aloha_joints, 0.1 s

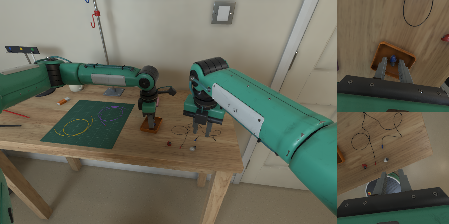R joints 93 10 -93 84 -91 83 -135, 613 68 124, 10 6 -99, 50 -87 0, 28. L joints 66 55 -72 105 76 -91 10, 569 306 22, 1 0 -100, -61 -79 -1, 28. Torso joints 611. Camera 280 -197 513, 48 64 -60, 80 -60 0
[1.158, 0.955, -1.263, 1.827, 1.324, -1.587, 0.174, 0.25, 1.628, 0.167, -1.616, 1.465, -1.596, 1.452, -2.362, 0.25, 0.611]

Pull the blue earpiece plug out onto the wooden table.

[1.183, 0.957, -1.246, 1.837, 1.348, -1.621, 0.179, 0.25, 1.628, 0.167, -1.616, 1.465, -1.596, 1.452, -2.361, 0.25, 0.611]
